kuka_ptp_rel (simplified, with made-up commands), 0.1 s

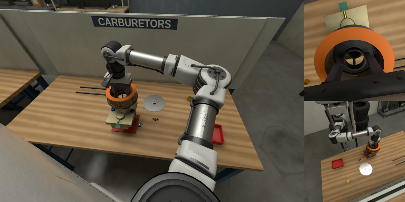R joints 5 100 -84 101 -79 93 -101, 585 366 200, 0 1 -100, -32 95 1, 55. Torso joints 648. Base. Head 26 47. Camera 242 35 639, 61 30 -73, 44 -90 0

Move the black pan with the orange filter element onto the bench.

PTP_REL {A1 -0.28, A2 1.18, A3 1.23, A4 -0.97, A5 1.30, A6 1.18, A7 -0.26}
GRIP(45.2)
